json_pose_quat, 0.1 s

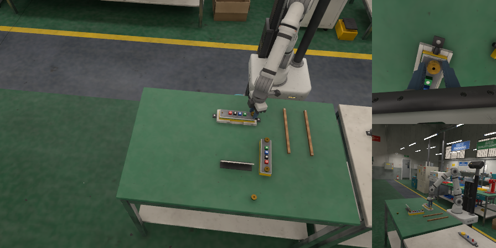R 405 -141 57, 0 0 -100, 93 37 0, 31. Base. Camera 1262 -396 1206, -55 -6 -83, -11 99 0
{"arm": {"position": [0.405, -0.141, 0.057], "rotation": [0.003, 0.563, 0.827, 0.000], "gripper": 0.031}, "base": [0.000, 0.000, 0.000]}

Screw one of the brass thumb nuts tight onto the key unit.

{"arm": {"position": [0.404, -0.141, 0.058], "rotation": [0.002, 0.348, 0.938, 0.001]}}
